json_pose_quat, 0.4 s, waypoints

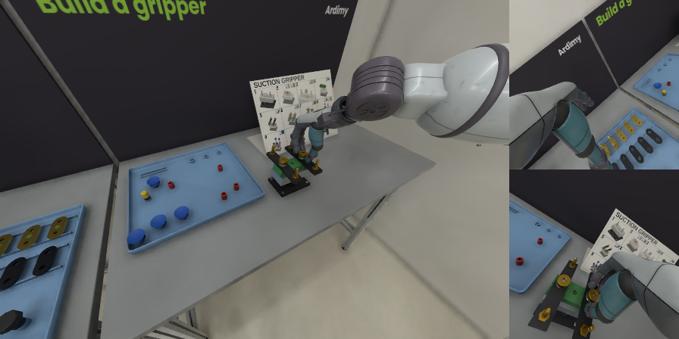R 620 -286 124, 4 -1 -100, 99 12 4, 30, tips 22 32 153, 34 83 155, 9 83 155. L 505 547 357, 0 0 -100, -100 0 0, 119, tips 21 14 152, 30 -130 154, 6 -130 154. Base. Head -15 42. Camera 238 -22 441, 72 -19 -67, -26 -97 0
{"right": {"position": [0.620, -0.286, 0.124], "rotation": [0.019, 0.664, 0.748, 0.010], "gripper": 0.030, "thumb": [0.022, 0.032, 0.153], "index": [0.034, 0.083, 0.155], "middle": [0.009, 0.083, 0.155]}, "left": {"position": [0.505, 0.547, 0.357], "rotation": [0.001, -0.707, 0.707, -0.002], "gripper": 0.119, "thumb": [0.021, 0.014, 0.152], "index": [0.030, -0.130, 0.154], "middle": [0.006, -0.130, 0.154]}, "base": [0.000, 0.000, 0.000], "head": [-0.260, 0.728]}

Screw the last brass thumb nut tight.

{"right": {"position": [0.622, -0.288, 0.125], "rotation": [0.012, 0.429, 0.903, 0.024], "gripper": 0.031, "thumb": [0.021, 0.032, 0.153], "index": [0.034, 0.084, 0.154], "middle": [0.009, 0.084, 0.155]}, "left": {"rotation": [0.000, -0.707, 0.707, 0.000]}, "head": [-0.258, 0.727]}
